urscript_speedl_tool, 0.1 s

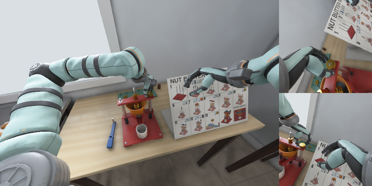R 165 215 271, -49 86 14, -4 -18 98, 26, tips 13 20 105, 20 59 105, 6 59 105. L 19 278 348, 0 100 -1, -48 0 -88, 34, tips 13 -15 105, 18 -62 106, 3 -62 105. Base. Head 28 29. Camera 1324, -5 63 78, 100 9 0

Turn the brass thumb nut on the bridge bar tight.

speedl(in_tool([-0.010, 0.001, -0.002, 0.00, 0.00, 0.00]), a=5) # right
rq_move(172) # right
set_thumb([0.000, 0.000, 0.000]) # right
set_index([0.000, 0.000, 0.000]) # right
set_middle([0.000, 0.000, 0.000]) # right
speedl(in_tool([0.016, -0.001, 0.002, 0.00, 0.00, 0.00]), a=5) # left
rq_move(152) # left
set_thumb([0.000, 0.000, 0.000]) # left
set_index([0.000, 0.000, 0.000]) # left
set_middle([0.000, 0.000, 0.000]) # left
set_base([0.000, 0.000, 0.00])
set_head([0.00, 0.00])
